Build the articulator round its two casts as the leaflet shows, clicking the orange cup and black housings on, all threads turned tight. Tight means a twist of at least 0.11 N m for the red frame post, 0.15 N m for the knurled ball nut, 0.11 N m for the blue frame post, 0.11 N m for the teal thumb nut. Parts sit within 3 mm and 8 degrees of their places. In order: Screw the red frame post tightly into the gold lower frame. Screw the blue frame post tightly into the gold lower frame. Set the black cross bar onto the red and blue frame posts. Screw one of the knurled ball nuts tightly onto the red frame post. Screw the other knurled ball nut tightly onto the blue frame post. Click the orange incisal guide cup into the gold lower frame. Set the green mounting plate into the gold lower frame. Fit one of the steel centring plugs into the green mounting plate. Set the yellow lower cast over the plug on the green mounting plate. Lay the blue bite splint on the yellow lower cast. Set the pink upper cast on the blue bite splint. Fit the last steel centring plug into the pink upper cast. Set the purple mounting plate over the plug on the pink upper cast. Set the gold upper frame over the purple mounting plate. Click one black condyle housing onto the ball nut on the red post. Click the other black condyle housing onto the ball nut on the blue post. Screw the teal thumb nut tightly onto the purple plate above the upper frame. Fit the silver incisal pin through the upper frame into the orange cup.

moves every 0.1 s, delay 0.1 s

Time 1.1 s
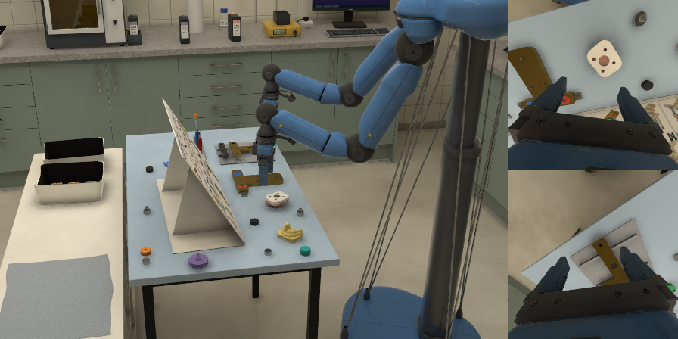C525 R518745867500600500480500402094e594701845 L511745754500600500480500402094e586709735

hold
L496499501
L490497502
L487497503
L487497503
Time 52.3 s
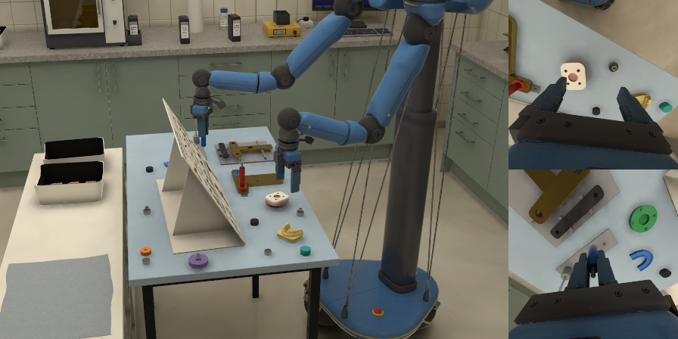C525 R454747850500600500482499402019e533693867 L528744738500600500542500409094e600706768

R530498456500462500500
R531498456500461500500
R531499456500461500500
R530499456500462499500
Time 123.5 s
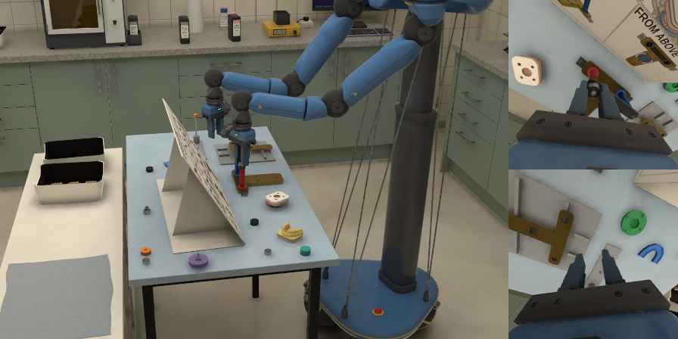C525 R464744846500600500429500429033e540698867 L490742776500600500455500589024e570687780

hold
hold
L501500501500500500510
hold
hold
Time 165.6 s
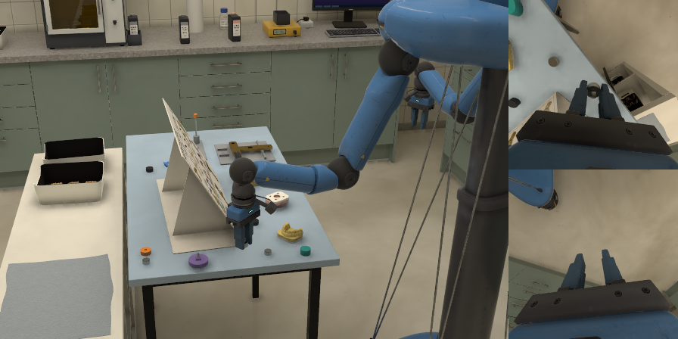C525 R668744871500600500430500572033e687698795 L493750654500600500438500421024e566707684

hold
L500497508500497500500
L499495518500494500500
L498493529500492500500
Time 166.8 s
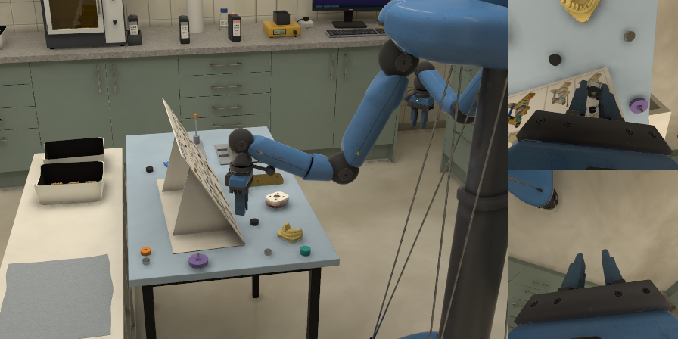C525 R668744871500600500430500572033e687698794 L491744698500600499482499402024e567709700

L497497553501483500500
L497495553500483501500
L497493553500483501500
L497492553501484500500
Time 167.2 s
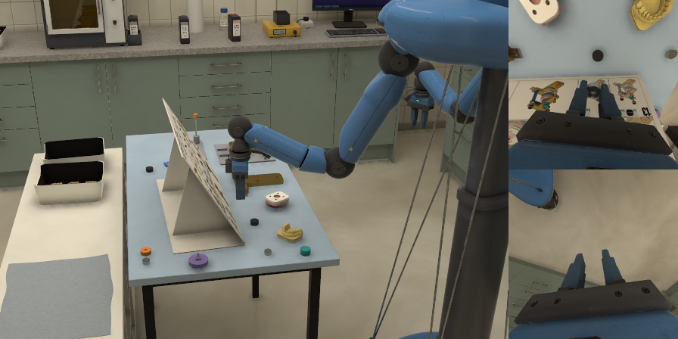C525 R668744871500600500430500572033e687698794 L490742722499600499508499400024e564707708

L497491553501484500500
L497489552501483500500
L497487551501483500500
L497485551500484500500
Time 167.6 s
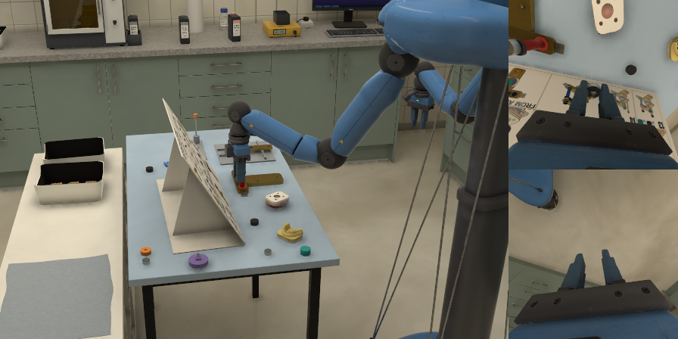C525 R668744871500600500430500572033e687698794 L488738746500600500533500406024e558702718

L497486552500484501500
L497489552501483501500
L497493553501483500500
L497497553500484500500
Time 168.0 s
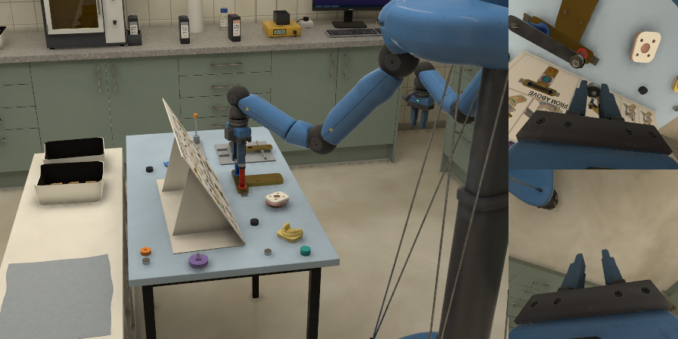C525 R668744871500600500430500572033e687699794 L487733769500600499556500417024e552694731

L497500552500484501500
L497503548501485501500
L497506543501486500500
L498506536501488500500
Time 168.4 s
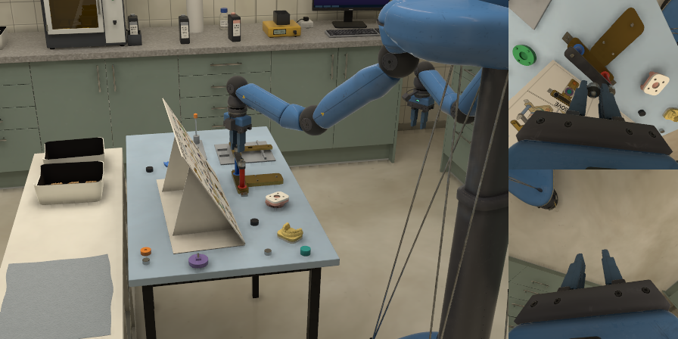C525 R668744871500600500430500572033e687699794 L486734792500600499574499433024e547682744

L498506528501491501500
L498508517501494501500
L498509508
L500506503
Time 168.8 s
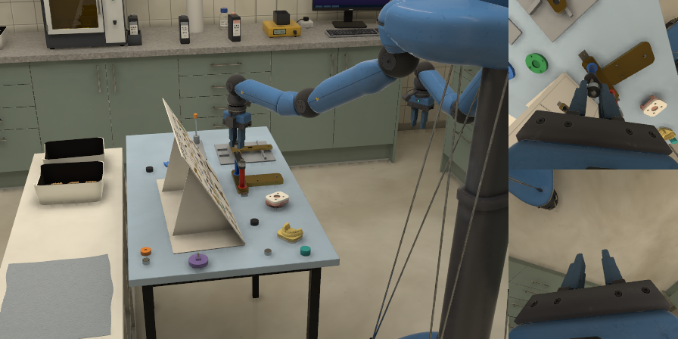C525 R668744871500600500430500572033e687699794 L486738803500600499582500443024e545674750

hold
L500499499
hold
hold
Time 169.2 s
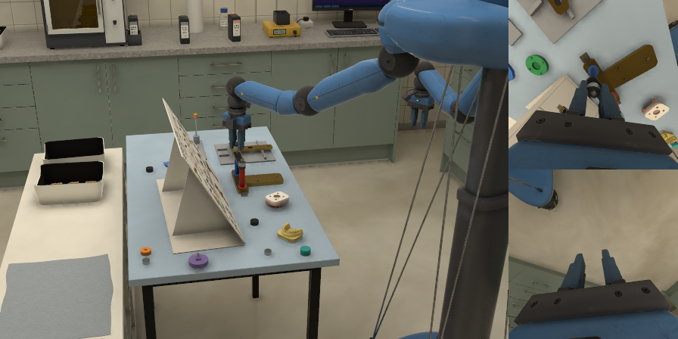C525 R668744871500600500430500572033e687698794 L486739803500600500582500442024e545674750

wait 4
L500500500
hold
L501502500
L501504500
L500505500
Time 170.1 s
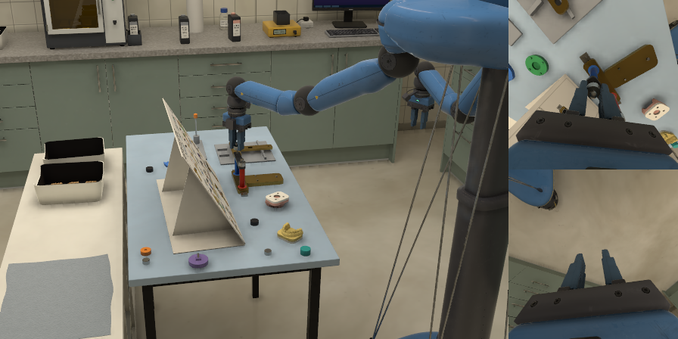C525 R668744871500600500430500572033e687698794 L486740803500600500582500442024e545674750

L500504500
L500504499
L500505499
L500504500
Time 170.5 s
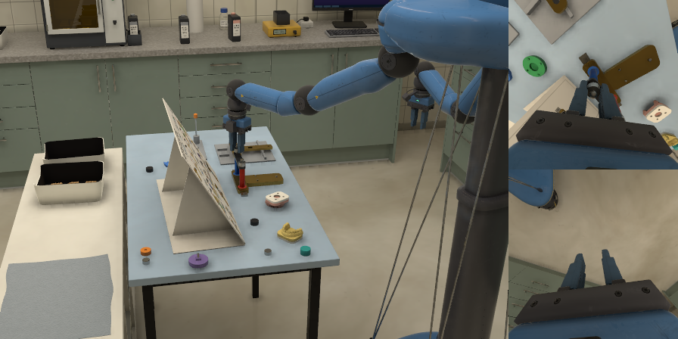C525 R668744871500600500430500572033e687698794 L486742803500600500582500442024e545674750

hold
hold
L500503500499503500500
L500503500499523500500
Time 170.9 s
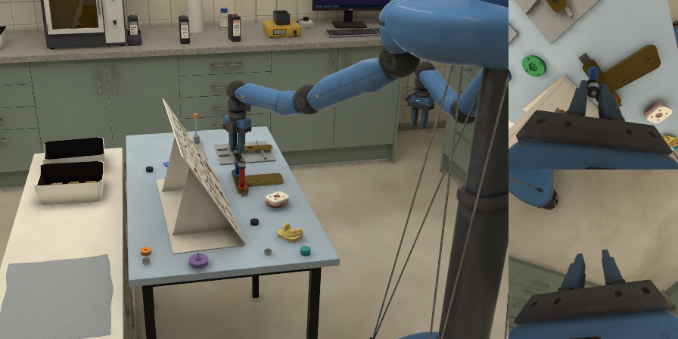C525 R668744871500600500430500572033e687698794 L486742803500600500582500442024e545673750

L500503500500544500500
L500503500500552500500
L500503500500554500500
L500503500500555500500
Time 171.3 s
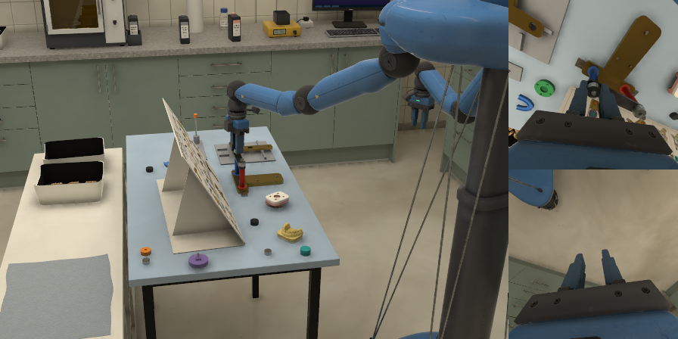C525 R668744871500600500430500572033e687698794 L486742803499600500530500405024e545674750

L500503500499555500500
L501503500499555500500
L501503500500555500500
L500503500500555499500
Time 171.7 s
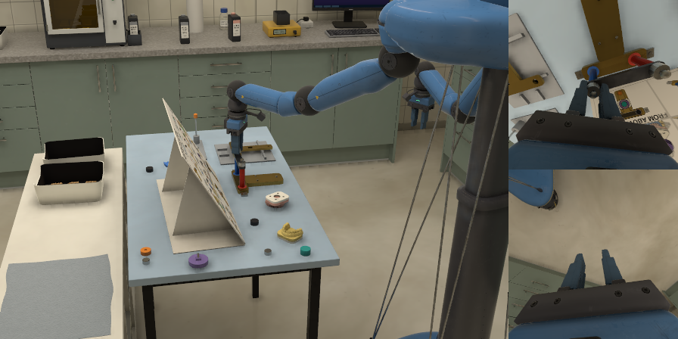C525 R668744871500600500430500572033e687698794 L486742803499600501450500414024e545675750

L500503500499555500500
L501503500500555500500
L501503500500555500500
L501503500499554500500
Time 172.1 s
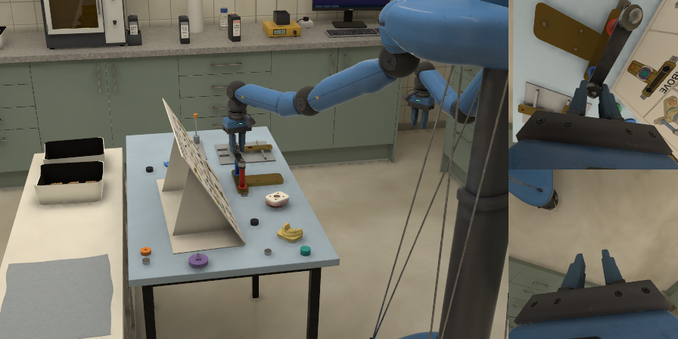C525 R668744871500600500430500572033e687698794 L486742803500600501402500480024e545674750

L500503499499554500500
L500503499500555500500
L500503500500555500500
L500503500500555500500
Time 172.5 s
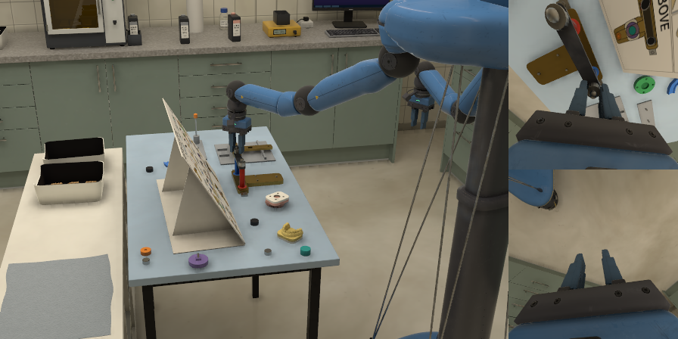C525 R668744871500600500430500572033e687698794 L486742803500600501419499559024e545674750

L500503500500555500500
L500503500500555500500
L500503500500554500500
L500503500500555500500
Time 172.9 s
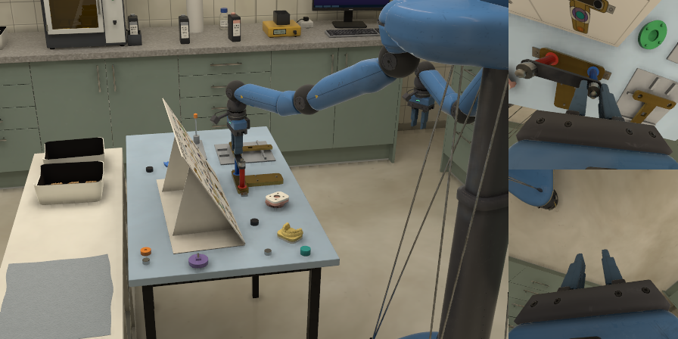C525 R668744871500600500430500572033e687698794 L486742803501600501489499599024e544673750

L500503500500551500500
L500503500500532500500
hold
hold
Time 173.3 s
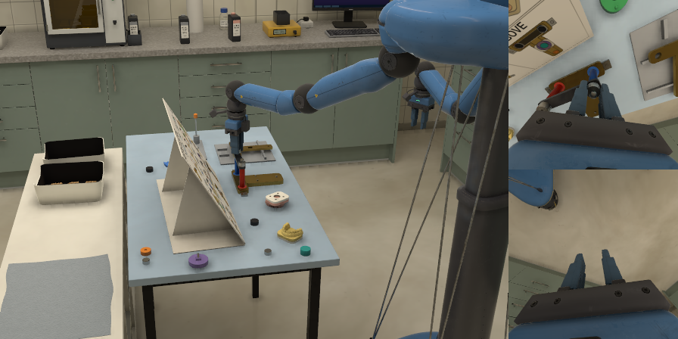C525 R668744871500600500430500572033e687698794 L486742803501600500546499589024e544672750

hold
L499500500
hold
hold
hold
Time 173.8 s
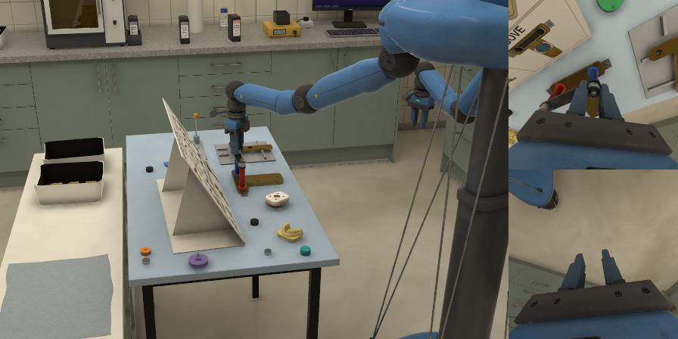C525 R668744871500600500430500572033e687699794 L486742803501600500546499589024e544673750

L500500500
hold
hold
hold
hold
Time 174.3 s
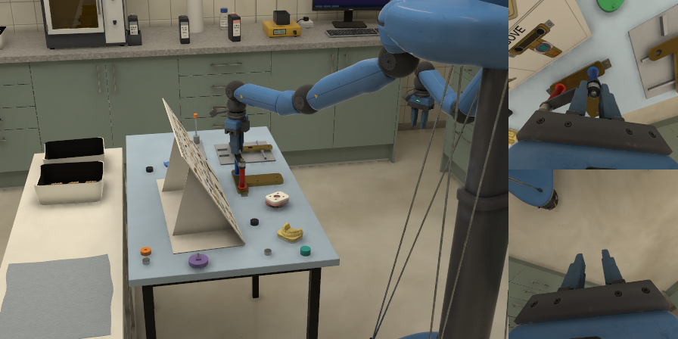C525 R668744871500600500430500572033e687698794 L486742803501600500546499589024e544673750

hold
hold
hold
L500500500500500500510
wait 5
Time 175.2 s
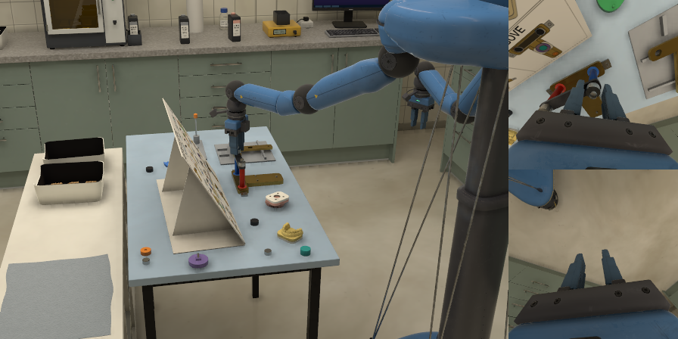C525 R668744871500600500430500572033e687698794 L486742803501600500546499589034e544673750

L500499499500497500500
L500499499500478500500
L500500500500456500500
L500500500500445500500
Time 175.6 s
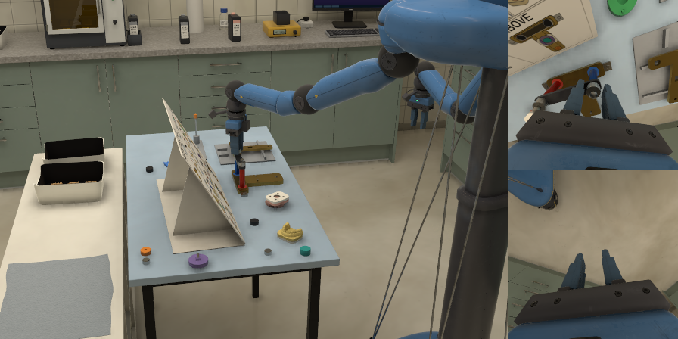C525 R668744871500600500430500572033e687698794 L486742803501600500513499599034e544673750

L500499500500442500500
L501500500500442500500
L501500500500443500500
L500499500500442500500
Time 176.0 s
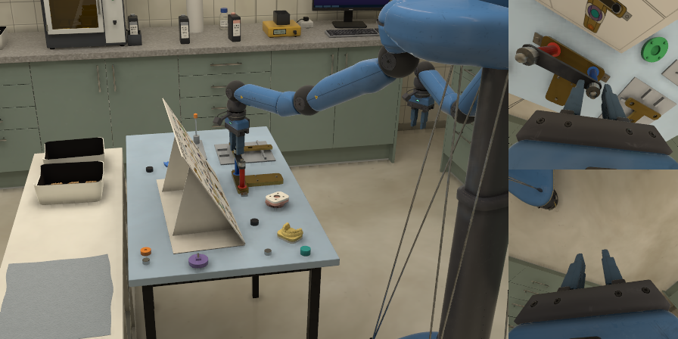C525 R668744871500600500430500572033e687698794 L486742803500600501432500573034e545674750

L500499500500442500500
L500500500500442500500
L500500500500442500500
L500499500500443500500
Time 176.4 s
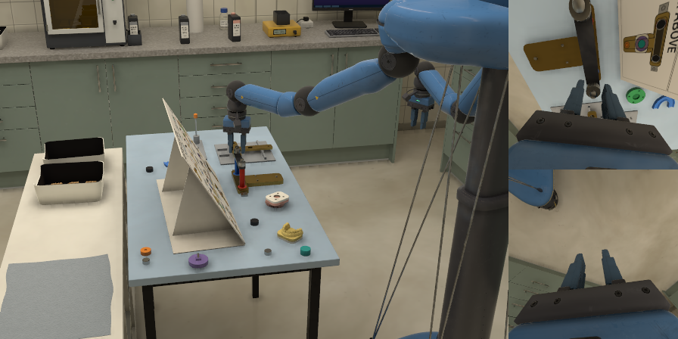C525 R668744871500600500430500572033e687698794 L486742803500600501400500492034e545674750

L500499500500443500500
L500500500500442500500
L500500500500442500500
L500499500500442500500
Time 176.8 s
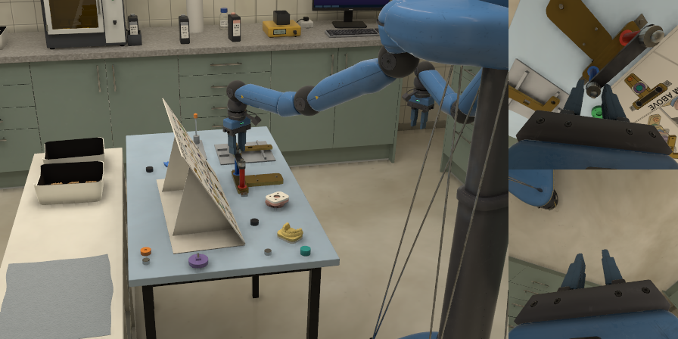C525 R668744871500600500430500572033e687698794 L486742803499600500443500418034e545674750

L500499500500442500500
L500500499500443500500
L500500499500443500500
L500499500500442500500
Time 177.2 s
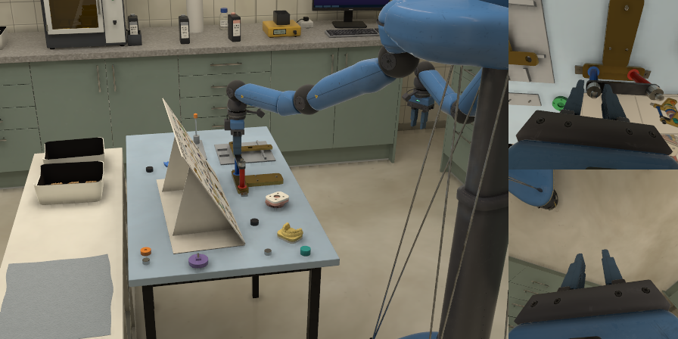C525 R668744871500600500430500572033e687698794 L486742803500600499528500404034e545673750

L501499500500442500500
L501500500500442500500
L500500500500442500500
L500499500500443501500
